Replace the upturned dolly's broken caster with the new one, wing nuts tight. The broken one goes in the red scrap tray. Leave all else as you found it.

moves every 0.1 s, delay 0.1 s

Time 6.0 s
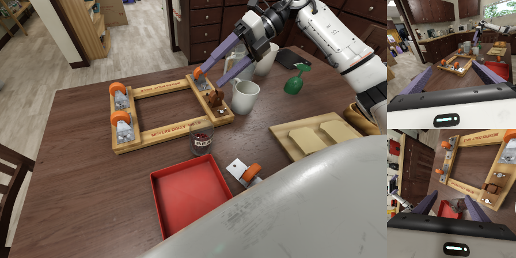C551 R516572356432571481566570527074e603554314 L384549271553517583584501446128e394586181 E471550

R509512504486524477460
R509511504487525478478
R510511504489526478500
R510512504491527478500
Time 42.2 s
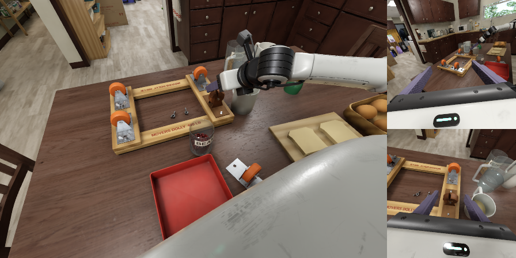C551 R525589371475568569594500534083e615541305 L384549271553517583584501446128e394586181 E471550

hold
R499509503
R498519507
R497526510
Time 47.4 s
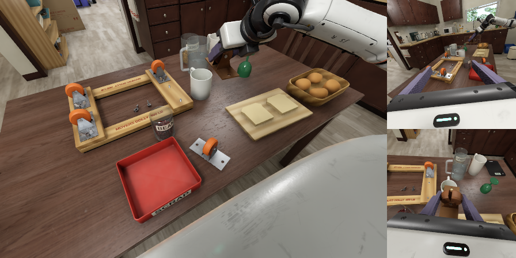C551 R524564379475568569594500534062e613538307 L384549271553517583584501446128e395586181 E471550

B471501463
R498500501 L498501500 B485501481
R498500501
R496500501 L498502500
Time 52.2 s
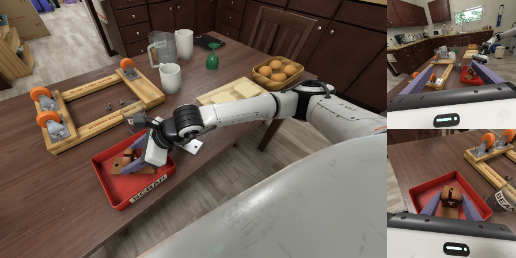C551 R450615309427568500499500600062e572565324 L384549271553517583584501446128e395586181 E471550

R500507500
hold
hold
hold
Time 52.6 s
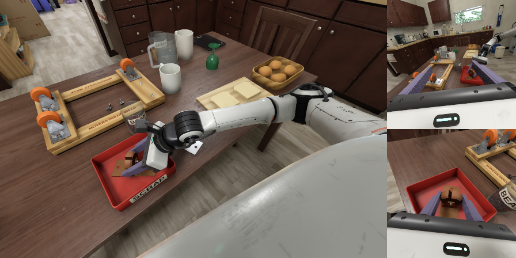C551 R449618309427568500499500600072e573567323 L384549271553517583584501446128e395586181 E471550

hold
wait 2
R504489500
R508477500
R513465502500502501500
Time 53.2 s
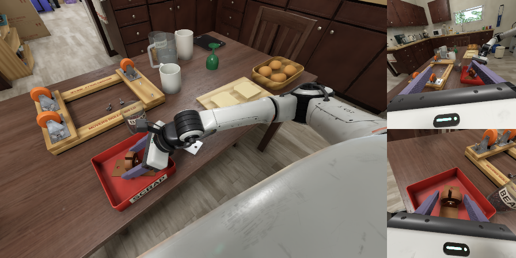C551 R450616309427569500499500600079e573567323 L384549271553517583584501446128e395586181 E471550

R520461506500504500504
R533470520500511500500e532479497
R544483533499519500500e543484489
R550491540499524500500e545488483
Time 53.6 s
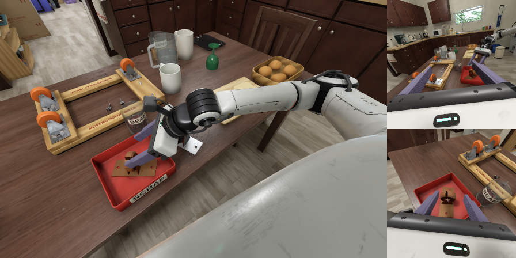C551 R460602313427568506508499600079e583559323 L384549271553517583584501446128e395586181 E471550

R550493540500525500500e540489481
R545494537500522500500e534488482
R538497532500517500500e528488484
R528502525500511499500e520491488
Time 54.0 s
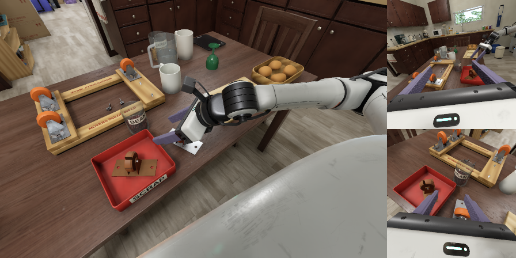C551 R481598330433568530541501591083e601553316 L384549271553517583584501446128e395586181 E471550

R518507519500506499500e512494492
R508509512
R501509505
R498506501
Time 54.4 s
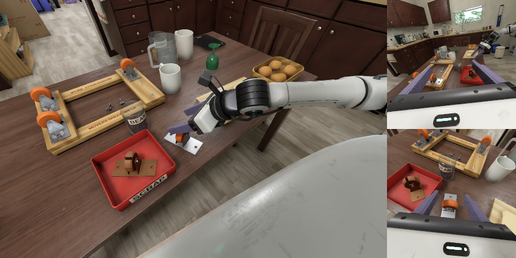C551 R489600339437568537551500586083e606551312 L384549271553517583584501446128e395586181 E471550

R498503500
hold
R500501500
hold
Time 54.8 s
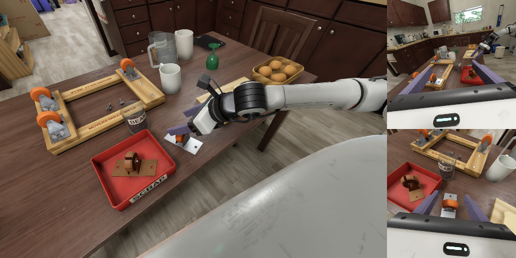C551 R489602339437568537551500586083e606551312 L384549271553517583584501446128e395586181 E471550

hold
hold
R500508501
R500518501501501500500
R500525500
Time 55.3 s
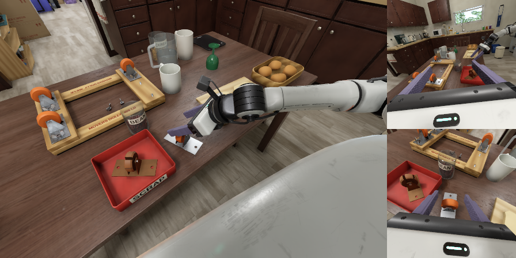C551 R489604339437568537551500586083e606552312 L384549271553517583584501446128e395586181 E471550

R499527500
R500525500
R500521500
R500515500
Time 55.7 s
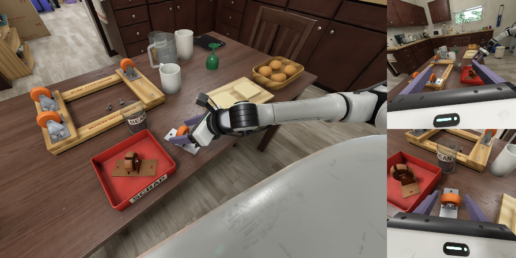C551 R489615339438568538552500585083e605557311 L384549271553517583584501446128e395586181 E471550

R500509500
R500504500
hold
hold
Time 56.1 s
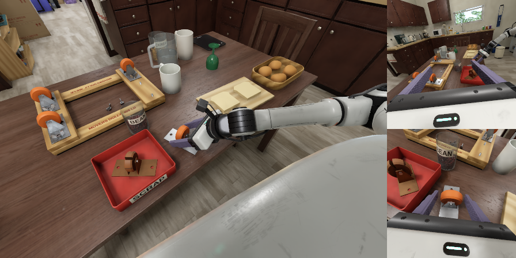C551 R488619339438568538552500585083e604559311 L384549271553517583584501446128e395586181 E471550

R500500500500500500460
R500500500500500500460
R500500500500500500460
hold
R500500500500500500460
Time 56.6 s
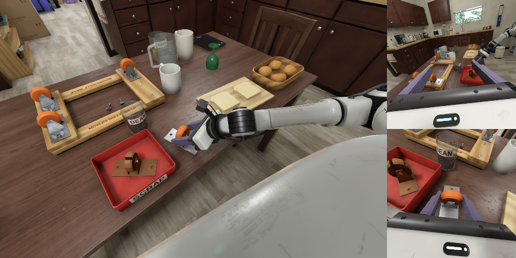C551 R488619339438568538552499585062e604559311 L384549271553517583584501446128e395586181 E471550

R500500500500500500490
R500500500500500500490
R500500500500500500490
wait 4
R500495500
R500488500
R500479500
R499471500e502485504
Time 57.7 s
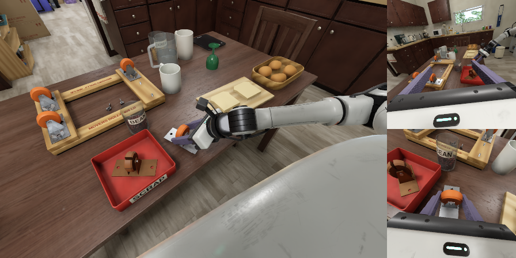C551 R489616339438568538552500585062e605557311 L384549271553517583584501446128e395586181 E471550

R497460503
R495450506
R493443509
R492440511
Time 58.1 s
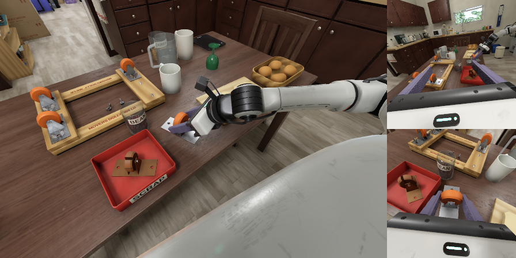C551 R487597341438568538552500585062e604550314 L384549271553517583584501446128e395586181 E471550

R492443511
R492449509
R493458508e488487510
R495467506e492487507
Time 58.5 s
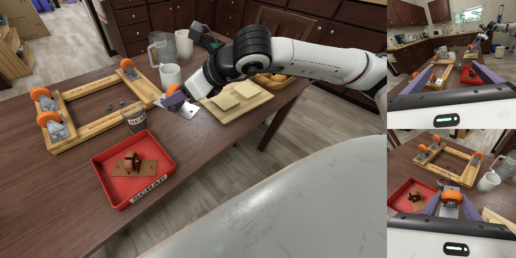C551 R484574345438568538552500586062e599544319 L384549271553517583584501446128e395586181 E471550

R497476505
R498484503
R498492501
hold
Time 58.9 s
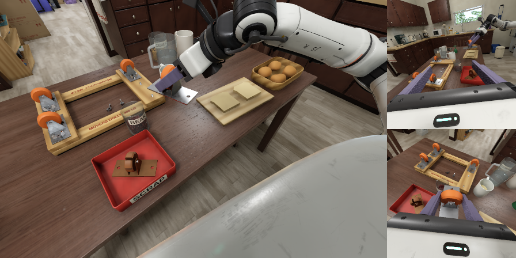C551 R482565347438568538552500586062e596542321 L384550271553517583584501446128e395587181 E471550

hold
R501499501
hold
R500499500 B501500501
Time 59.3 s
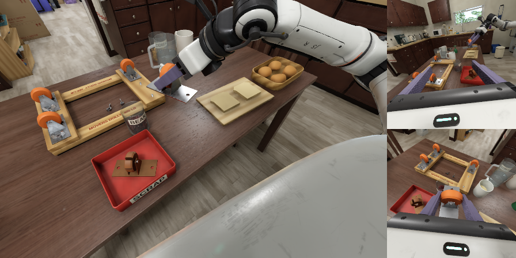C551 R483565347438568538552500585062e596541321 L384550271553517583584501446128e395587181 E471550

B508500509
B520500525
B533501542
R498501501 L498502500 B543502555
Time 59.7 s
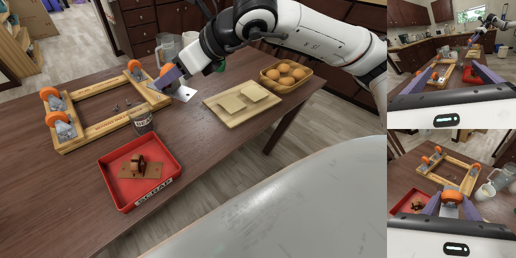C550 R482565347437568538552499585062e599542318 L384550271552517583585501447128e395587181 E471550

R498500500 B550503563
B552503566
R499500500 B550503563
B543503555
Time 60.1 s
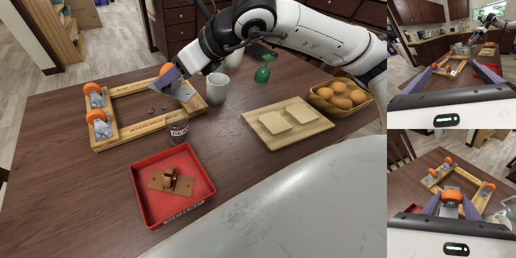C551 R482565347438568538552500585062e600541316 L384550270553517583585501447128e396587180 E471550

B533502543
B521501528
R502498499
R503498499 L502499500
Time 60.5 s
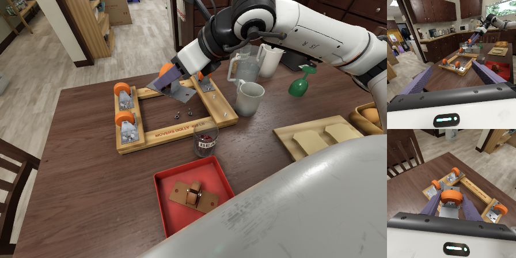C551 R482565347438569538552500585062e597542320 L384550270553517583584501446128e395587180 E471550

hold
hold
L499500501
hold
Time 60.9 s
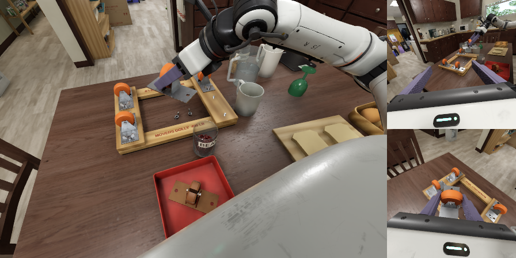C551 R482565347438568538552500585062e596542320 L384550270553517583584501446128e395587180 E471550

hold
hold
R508504504500503500500
R518509510500508500500
R528514515500515500500
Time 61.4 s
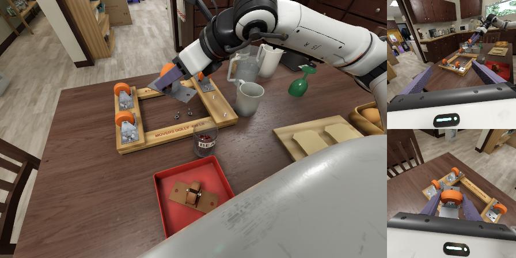C551 R484566348438568539553499585062e597542320 L384550271553517583584501446128e395587181 E471550

R533516519500522500500
R537518521500527500500
R538519521500529500500
R536518519500527500500
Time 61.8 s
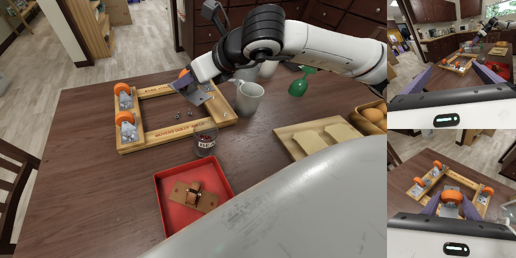C551 R499574357456568559580500560062e603544316 L384550271553517583584501446128e395587181 E471550

R532517516500523500500
R526517513500516500500
R518516509500509500500
R510512505500504500500
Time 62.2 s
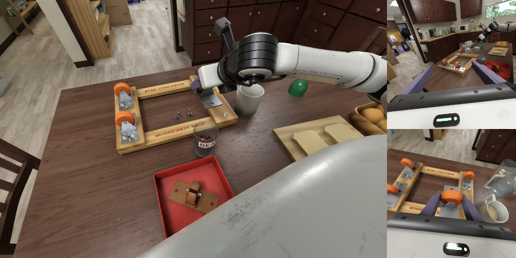C551 R511581363474568569593500536062e603546315 L384550271553517583584501446128e395587181 E471550

R504508501
R501505500
R500502500
hold
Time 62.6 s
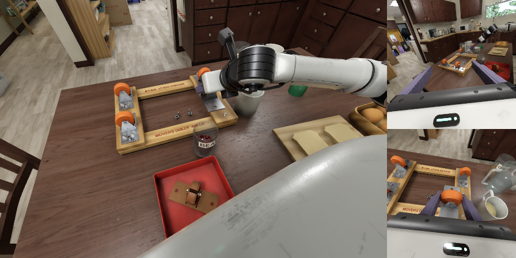C551 R514585364476568569595500532062e605547314 L384550271553517583584501446128e395587181 E471550

hold
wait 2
R500499499
R500499499500501500500
hold
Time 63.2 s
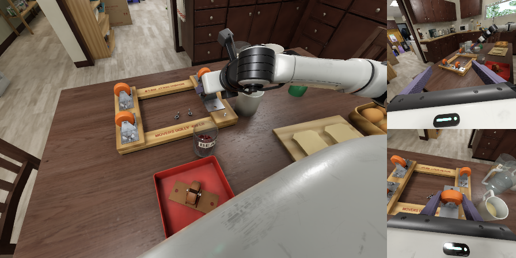C551 R514586364476568569595500532062e605547314 L384550271553517583584501446128e395587181 E471550

R500499499
hold
hold
R508499508
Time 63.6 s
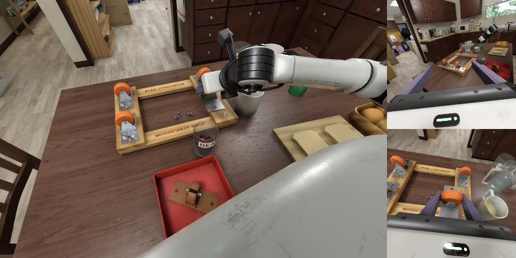C551 R514585364477568570595500531062e604547314 L384550271553517583584501446128e395587181 E471550

R515500516
R521504521500499500500
R524510523
R521520520
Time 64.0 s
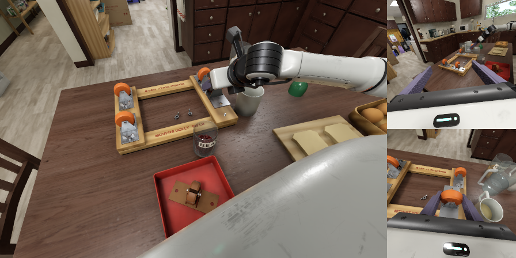C551 R521587371477568569595500532062e609545311 L384550271553517583584501446128e395587181 E471550

R515528514500500499500
R509529509
R505524505
R503517502e500500500
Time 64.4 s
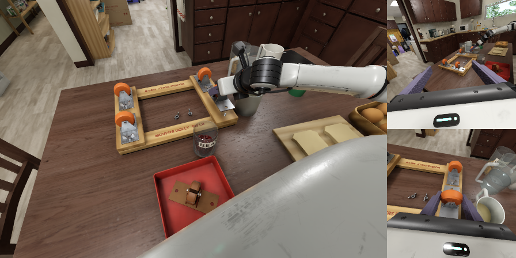C551 R527600377477568569595499532062e613546306 L384550271553517583584501446128e395587181 E471550

R501512500
R500509500
R500510499
R500509500
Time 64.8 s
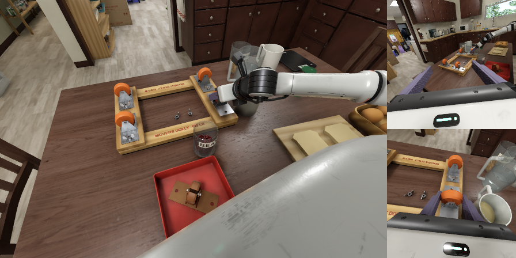C551 R527605377477568569595499532062e613546307 L384550271553517583584501446128e395587181 E471550

R500508500
R500506499
R500504499
R500502500
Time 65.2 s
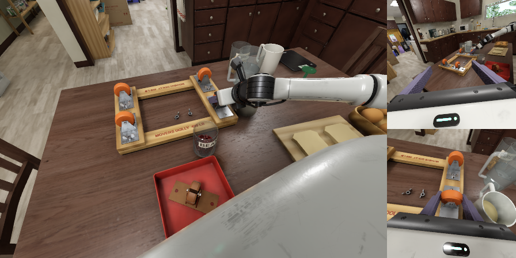C551 R527608377477568569595499532062e613547307 L384550271553517583584501446128e395587181 E471550

hold
hold
R500501500500500500517
hold
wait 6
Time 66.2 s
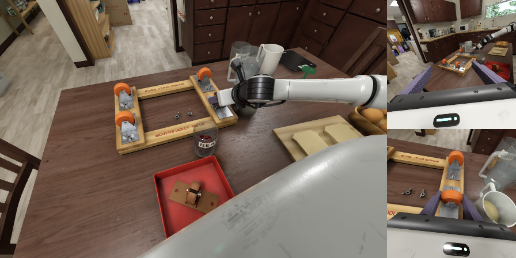C551 R527608377477568569595500532062e613547307 L384550271553517583584501446128e395587181 E471550

R500500500
hold
hold
hold
R501489497
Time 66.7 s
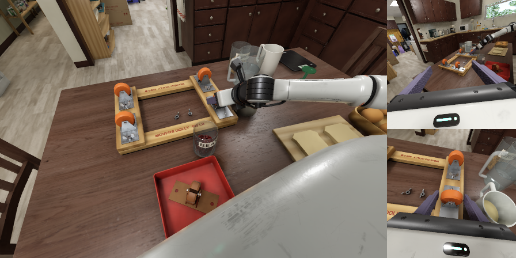C551 R527608377477568569595499532079e613547307 L384550271553517583584501446128e395587181 E471550

R503477493
R504465489499501500500
R501458487496502500500
R488460491490505501500
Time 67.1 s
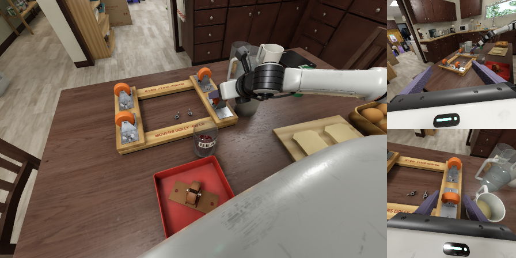C551 R528597374477569569595500531079e615544305 L384550271553517583584501446128e395587181 E471550

R470469495483509503460
R453484497477512503460e439507548
R443496496475515502460e422504549
R440503495474517500500
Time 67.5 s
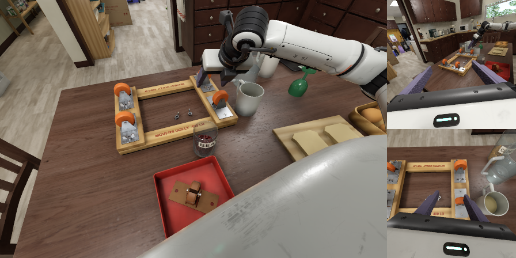C551 R510586371485587546599511512061e591545323 L384550271553518583584501447128e395587181 E471550

R440507495474518499469
R445515495475517498500
R453526495478516497500
R472537496484513497500
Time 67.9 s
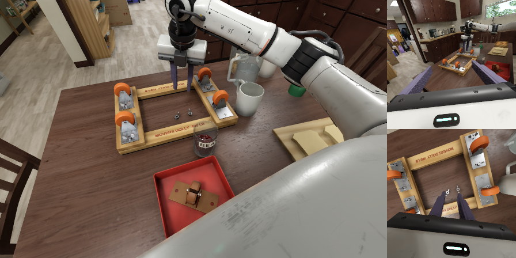C551 R489591369495599516599508486030e564545331 L384550271553517583585501447128e395587181 E471550

R490542497489510497500
R500539500493506498500
R501531500496503499500
R500521500
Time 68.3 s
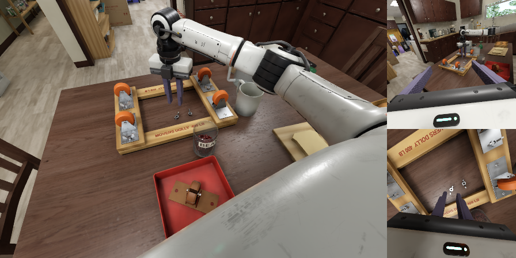C551 R484608367501600499596499472030e548550329 L384550271553518583584501446128e395587181 E471550

R500513501
R501506501
R501503501
R500501500
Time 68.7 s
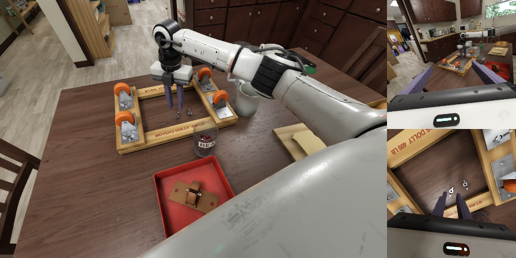C551 R484612368500600500596500472030e548552329 L384550271553517583584501446128e395587181 E471550

R500501500
hold
hold
R500500500500501500500
hold
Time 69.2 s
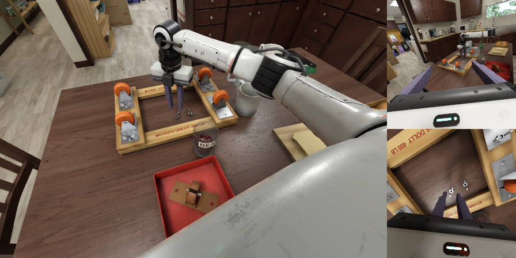C551 R484612368500600500596500472030e548552329 L384550271553517583584501446128e395587181 E471550

hold
R500511500500506500500
R499522499500512500500
R500528499500511500500
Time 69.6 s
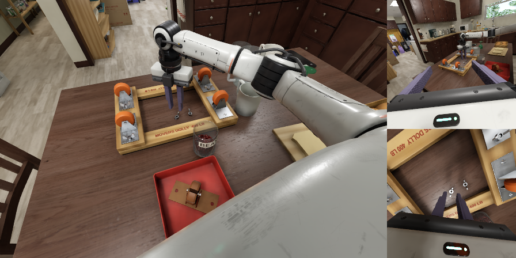C551 R484614368500600500595500468030e548553329 L384550271553517583584501446128e395587181 E471550

R500527499500506500500
R500521500
R500513500
R499506500
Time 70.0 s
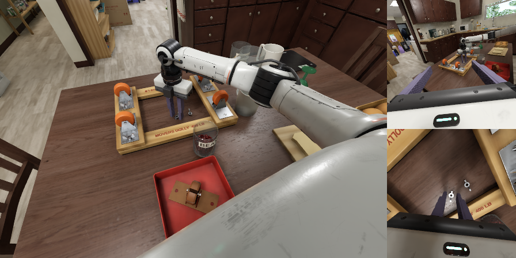C551 R484625367501600499591499458030e547558328 L384550271553517583584501446128e395587181 E471550

hold
hold
R500500499500500500470
hold
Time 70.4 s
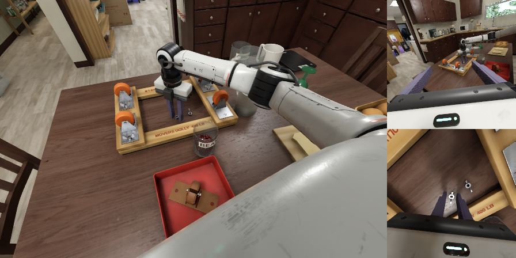C551 R484626367500600500591499458030e547558327 L384550271553517583584501446128e395587181 E471550

hold
hold
hold
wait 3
R500488501
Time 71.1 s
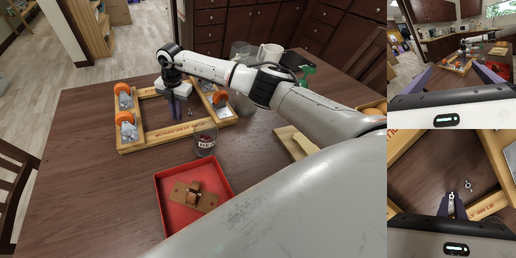C551 R484626367500600500591499458015e547558327 L384550271553517583584501446128e395587181 E471550

R502476501500499500500
R507468504500490500500
R514467508500479500500
R519473511500470500500
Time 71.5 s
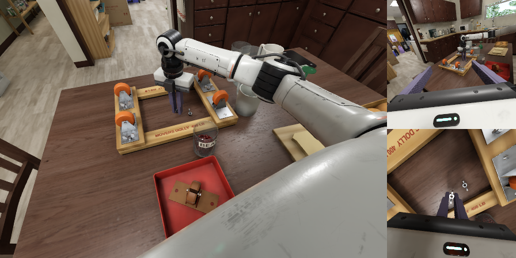C551 R487614369500600500596500473015e550553329 L384550271553517583584501446128e395587181 E471550

R521480512500465500500
R520485512500463500500
R519487511500463500500
R518488510500462500500
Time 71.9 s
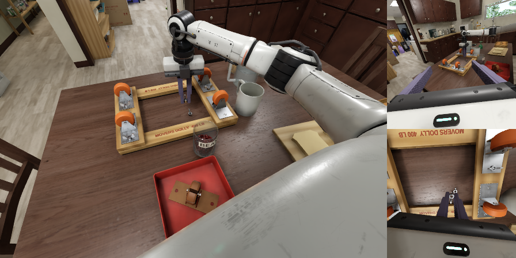C551 R495607374500600500598500519015e555549330 L384550271553517583584501446128e395587181 E471550

R517489509500462500500
R517489510500462500500
R517490509500462499500
R518491509500462499500
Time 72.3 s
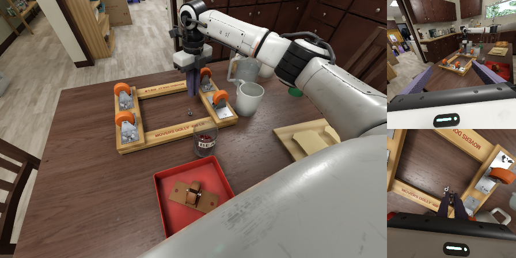C551 R503602378500600500567500574015e561544331 L384550271553517583584501446128e395587181 E471550

R518492509500462500500
R519492509499463500500
R520493510499463500500
R522495510500463500500
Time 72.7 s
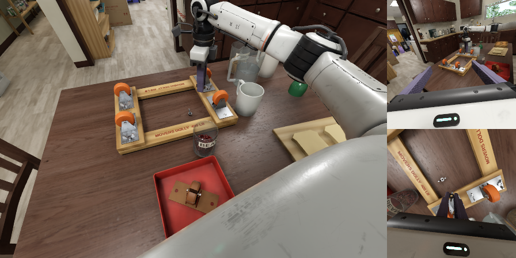C551 R510599382500600500524500597015e564542331 L384550271553517583584501446128e395587181 E471550

R523497510500463500500
R524499509500467500500
R523502509500472500500
R521508508500478500500
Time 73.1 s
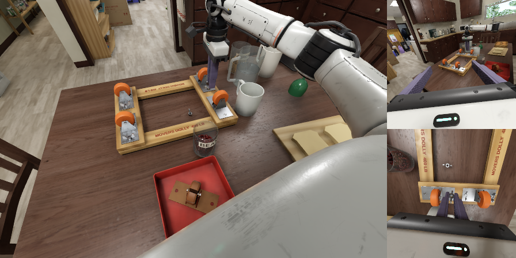C551 R521598386500600500473500596015e569541330 L384550271553517583584501446128e395587181 E471550

R517513506500484499500
R509513503501491499500
R503510501
R500506500500500500500
